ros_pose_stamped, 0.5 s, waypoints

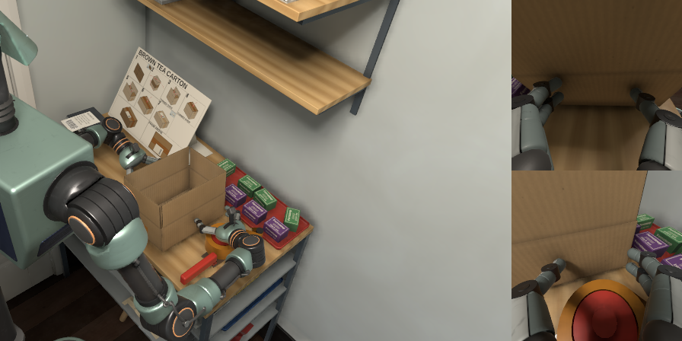R 534 -199 84, 42 82 -37, 89 -46 0, 90, tips 0 -55 145, 12 52 147, -12 52 147. L 523 36 80, -8 -92 -38, -98 15 -14, 99, tips 0 59 146, 12 -58 146, -12 -58 146. Base. Camera -311 -688 1178, 68 31 -67, 53 -83 16
right_pose: {position: {x: 0.5336, y: -0.1990, z: 0.0837}, orientation: {x: -0.706, y: -0.434, z: -0.478, w: 0.290}}
right_gripper: {position: 0.0895}
right_thumb: {thumb_x: 0.0000, thumb_y: -0.0549, thumb_z: 0.1454}
right_index: {index_x: 0.0115, index_y: 0.0518, index_z: 0.1468}
right_middle: {middle_x: -0.0115, middle_y: 0.0517, middle_z: 0.1467}
left_pose: {position: {x: 0.5229, y: 0.0357, z: 0.0798}, orientation: {x: 0.512, y: -0.656, z: 0.406, w: 0.379}}
left_gripper: {position: 0.0990}
left_thumb: {thumb_x: 0.0000, thumb_y: 0.0586, thumb_z: 0.1457}
left_index: {index_x: 0.0115, index_y: -0.0576, index_z: 0.1462}
left_middle: {middle_x: -0.0115, middle_y: -0.0575, middle_z: 0.1462}
base: {forward: 0.0000, left: 0.0000, turn_left: 0.000}

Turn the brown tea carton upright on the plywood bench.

right_pose: {position: {x: 0.5361, y: -0.1949, z: 0.0683}, orientation: {x: -0.710, y: -0.430, z: -0.476, w: 0.290}}
right_gripper: {position: 0.0913}
right_thumb: {thumb_x: 0.0000, thumb_y: -0.0559, thumb_z: 0.1454}
right_index: {index_x: 0.0115, index_y: 0.0522, index_z: 0.1467}
right_middle: {middle_x: -0.0115, middle_y: 0.0520, middle_z: 0.1467}
left_pose: {position: {x: 0.5223, y: 0.0299, z: 0.0637}, orientation: {x: 0.509, y: -0.659, z: 0.410, w: 0.371}}
left_gripper: {position: 0.0944}
left_thumb: {thumb_x: 0.0000, thumb_y: 0.0559, thumb_z: 0.1459}
left_index: {index_x: 0.0115, index_y: -0.0532, index_z: 0.1473}
left_middle: {middle_x: -0.0115, middle_y: -0.0579, middle_z: 0.1462}
